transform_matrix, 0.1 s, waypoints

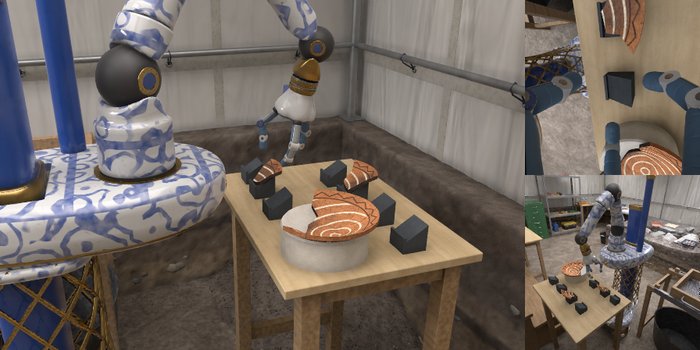R 384 118 143, -25 17 -96, 78 -56 -30, 70, tips 0 -43 147, 37 21 146, -38 22 147. Base. Camera 23 -925 529, 27 89 -37, 96 -29 -1
matrix: 0.579 0.777 -0.246 0.384 0.815 -0.555 0.166 0.118 -0.008 -0.296 -0.955 0.143; gripper: 0.070; thumb: 0.000 -0.043 0.147; index: 0.037 0.021 0.146; middle: -0.038 0.022 0.147
base: 0.000 0.000 0.000

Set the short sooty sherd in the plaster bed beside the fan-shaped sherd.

matrix: 0.202 0.965 -0.170 0.403 0.979 -0.199 0.036 0.183 0.001 -0.173 -0.985 0.125; gripper: 0.071
